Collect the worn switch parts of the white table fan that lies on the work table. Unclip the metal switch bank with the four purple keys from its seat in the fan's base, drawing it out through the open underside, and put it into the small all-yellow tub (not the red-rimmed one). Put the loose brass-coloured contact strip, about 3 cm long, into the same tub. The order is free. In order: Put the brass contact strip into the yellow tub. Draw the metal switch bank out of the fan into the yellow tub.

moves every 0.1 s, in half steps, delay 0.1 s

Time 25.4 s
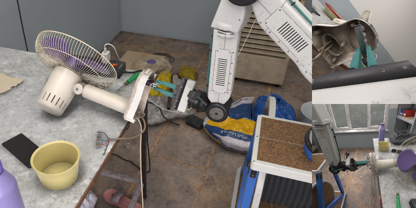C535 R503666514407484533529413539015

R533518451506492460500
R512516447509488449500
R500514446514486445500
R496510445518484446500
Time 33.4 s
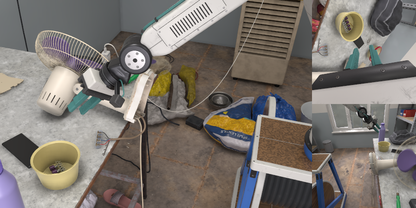C535 R449639439430571497441439447030

done
